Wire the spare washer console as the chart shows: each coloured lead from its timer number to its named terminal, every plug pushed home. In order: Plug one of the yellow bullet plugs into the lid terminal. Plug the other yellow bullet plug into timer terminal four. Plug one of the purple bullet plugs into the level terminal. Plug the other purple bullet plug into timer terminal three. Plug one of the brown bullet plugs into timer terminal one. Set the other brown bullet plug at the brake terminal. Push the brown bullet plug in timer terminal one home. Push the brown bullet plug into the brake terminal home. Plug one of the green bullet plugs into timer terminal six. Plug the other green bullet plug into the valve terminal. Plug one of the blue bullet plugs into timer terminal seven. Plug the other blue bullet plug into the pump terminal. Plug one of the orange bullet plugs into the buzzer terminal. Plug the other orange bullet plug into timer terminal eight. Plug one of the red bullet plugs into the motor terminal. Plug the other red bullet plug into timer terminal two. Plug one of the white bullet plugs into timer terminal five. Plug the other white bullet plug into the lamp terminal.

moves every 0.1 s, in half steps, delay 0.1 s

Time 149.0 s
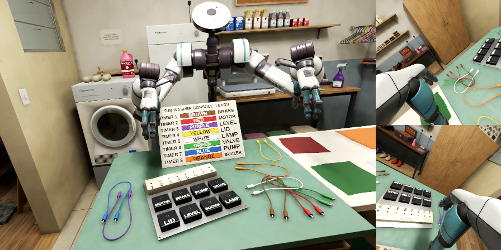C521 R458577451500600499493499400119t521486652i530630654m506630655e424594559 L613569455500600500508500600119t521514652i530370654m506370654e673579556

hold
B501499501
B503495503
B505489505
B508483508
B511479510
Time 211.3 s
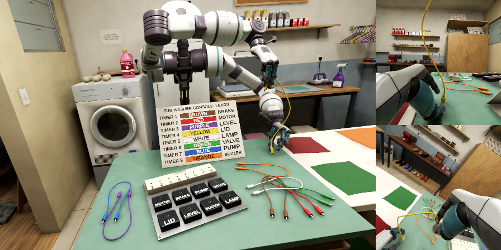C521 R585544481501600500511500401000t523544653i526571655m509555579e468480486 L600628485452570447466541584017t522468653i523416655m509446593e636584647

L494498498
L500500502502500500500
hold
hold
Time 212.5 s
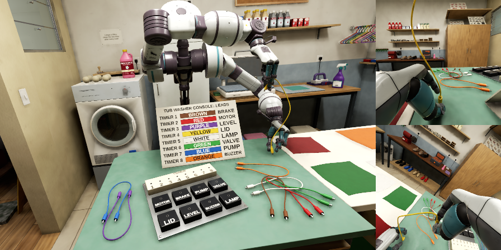C521 R585544481501600500511500401000t523544653i526571655m509555579e468480486 L598628484455576452467535587016t522467653i523416655m509446593e636586645

Lt500496500i500504500
Li500504500
Lt500497500i500504500
Lt500497500i500504500
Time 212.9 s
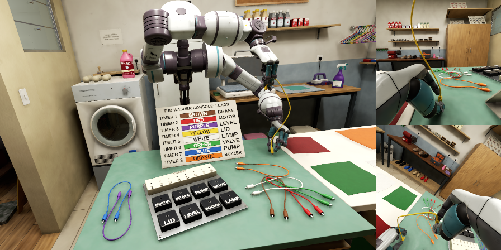C521 R585544481501600500511500401000t523544653i526571655m509555579e468480486 L598628484455576453467535588008t521462653i523422655m509446593e636586645

Lt500496500i500504500
Li501504500
Lt500496500i501505500
Lt500496500i501504500
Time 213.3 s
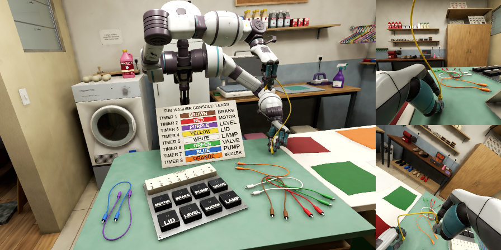C521 R585544481501600500511500401000t523544653i526571655m509555579e468480486 L598628484455576453467535588002t521458653i524426655m509446593e636586645

Lt500500499i500501500
Lt501493497i501507497m500500498
Lt501485495i502515494m500501496
Lt502480494i503519493
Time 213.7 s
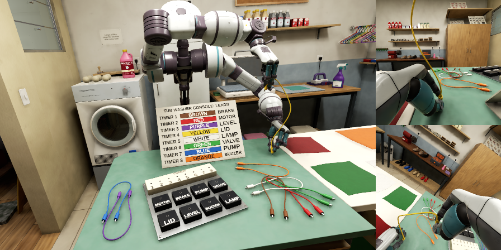C521 R585544481501600500511500401000t523544653i526571655m509555579e468480486 L598628484455576453467535588000t522458653i524429655m509446593e636586645

Lm500500496
Li503518493m500500496
Lm500500496
Lm500500496
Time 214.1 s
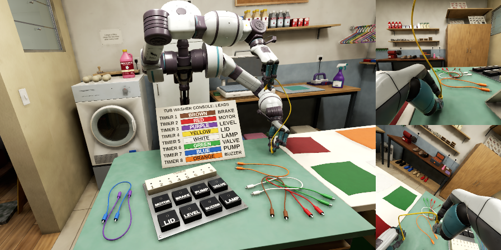C521 R585544481501600500511500401000t523544653i526571655m509555579e468480486 L598628484455576453467535588000t521455652i524430655m509446587e636586645

hold
Lm500500496
R496502496
R487506487500500498500 L500496500m500500497
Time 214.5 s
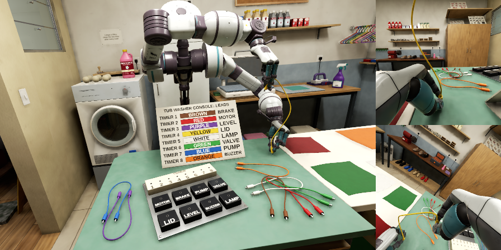C521 R585544481501600500511500401000t523544653i526571655m509555579e468480486 L598628484455576453467535588000t521456653i524430654m509446582e636586645

R467512472500500496500 L500486500m500499497
R446518453500500494500e429516478 L498476498
R427524438501500490500e407522475 L498462498
R418528429503500488500e393526476 L498444500
